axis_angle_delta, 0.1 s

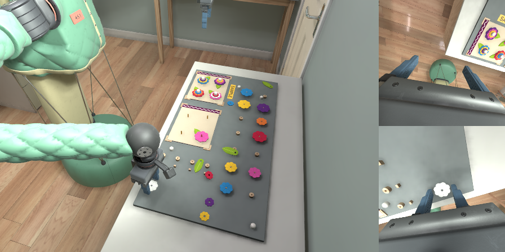R 634 -606 26, 0 0 -100, -20 -98 0, 45. L 668 176 208, 0 0 -100, 0 -100 0, 110. Camera 839 -1006 739, -14 68 -72, 98 21 0

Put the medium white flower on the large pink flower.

right position: 0.0 0.0 -0.2; rotation: -0.11 -0.99 0.12 0.1
left position: 0.0 0.0 0.0; rotation: -0.97 0.00 -0.23 0.1
